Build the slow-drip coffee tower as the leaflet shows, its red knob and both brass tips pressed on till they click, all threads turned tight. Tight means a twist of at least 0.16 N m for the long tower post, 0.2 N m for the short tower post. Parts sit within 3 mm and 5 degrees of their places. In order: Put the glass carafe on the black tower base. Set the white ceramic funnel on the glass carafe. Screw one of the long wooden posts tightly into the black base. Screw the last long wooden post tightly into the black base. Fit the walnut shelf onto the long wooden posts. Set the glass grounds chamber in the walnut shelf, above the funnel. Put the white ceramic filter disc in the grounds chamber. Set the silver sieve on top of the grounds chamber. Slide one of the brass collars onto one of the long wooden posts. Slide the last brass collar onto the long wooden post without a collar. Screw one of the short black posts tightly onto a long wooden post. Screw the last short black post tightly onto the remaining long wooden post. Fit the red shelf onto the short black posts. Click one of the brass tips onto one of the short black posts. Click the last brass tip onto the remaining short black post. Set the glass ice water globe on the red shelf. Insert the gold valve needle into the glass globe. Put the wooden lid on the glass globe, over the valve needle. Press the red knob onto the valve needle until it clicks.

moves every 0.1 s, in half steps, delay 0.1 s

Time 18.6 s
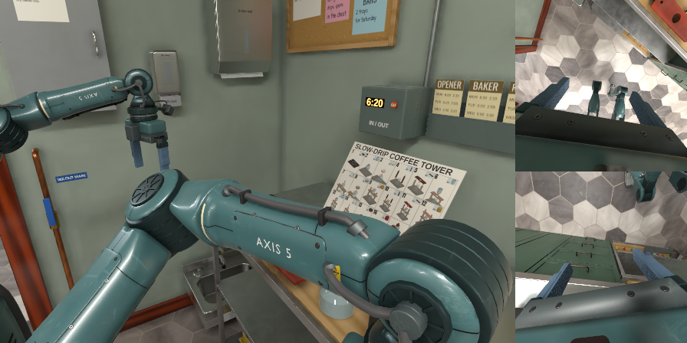C519 R524584287499600499423500564110e470541339 L429563438499600500577501436110e363527409

hold
R500496500 L500496500
R500488500e500488500 L500488500e500488500
R500478500e500476500 L500478500e500476500
R500466500e500464500 L500466500e499464502
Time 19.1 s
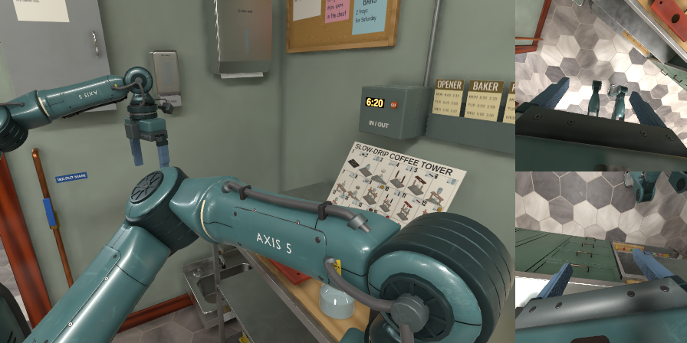C519 R524582287499600499423500564110e470540339 L430561438499600500577501436110e363526409

R500456500e500458500 L500456500e500458500
R500446500e500452497 L500446500e504454498
R500450500e500454497 L500450500e504456498
R500456500e500458500 L500456500e501458498
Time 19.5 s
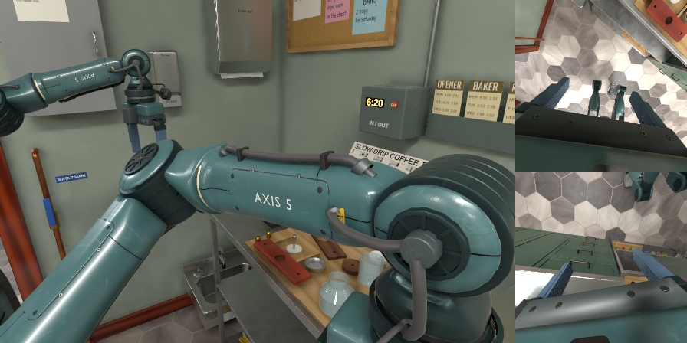C519 R524572287499600499423500564110e470532338 L429551438499600500577501436110e363518409

R500458500e500460500 L500460500e500458500
R500458500e500458500 L500458500e500458500
R500458500e500458500 L500456500e500458500
R500460500e500458500 L500460500e499458502
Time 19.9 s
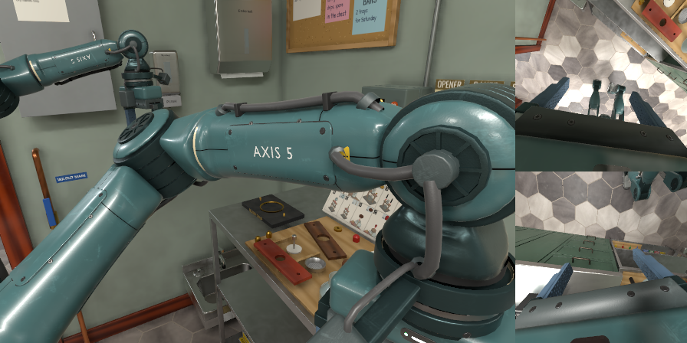C519 R524564287499600499423500564110e470522338 L429543438499600500577501436110e364509409

R500460500e500458500 L500460500e499458502
R500458500e500458500 L500458500e500458500
R500456500e500458500 L500456500e500458500
R500458500e500458500 L500458500e500458500
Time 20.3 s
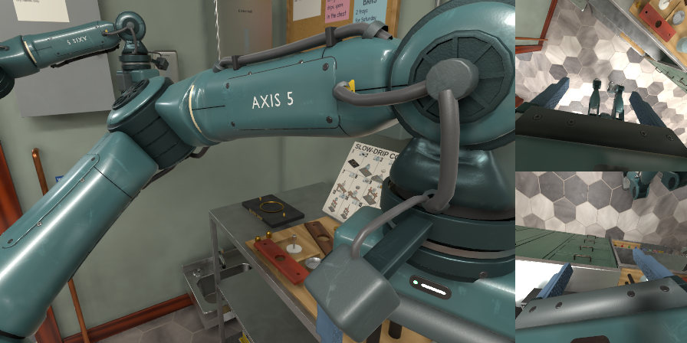C519 R524554287499600499423500564110e470513338 L429533438499600500577501436110e364500409

R500460500e500458500 L500460500e500458500
R500460500e500460500 L500460500e500458500
R500460500e500460500 L500460500e500458500
R500458500e500458500 L500458500e500458500
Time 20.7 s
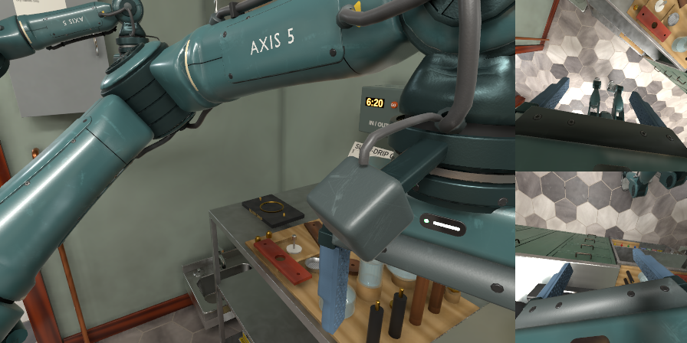C519 R524545287499600499423500564110e470504338 L430524438499600500577501436110e364491409

R500460500e500458500 L500458500e499458502
R500464500e500460503 L500464500e496458502
R500476500e500468503 L500476500e495464504
R500488500e500482503 L500488500e496480502
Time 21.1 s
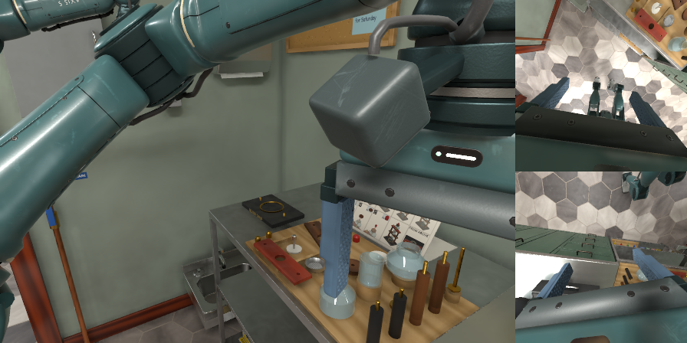C519 R524537287499600499423500564110e470496338 L429516438499600500577501436110e363482409

R500496500
hold
hold
L500498500
hold
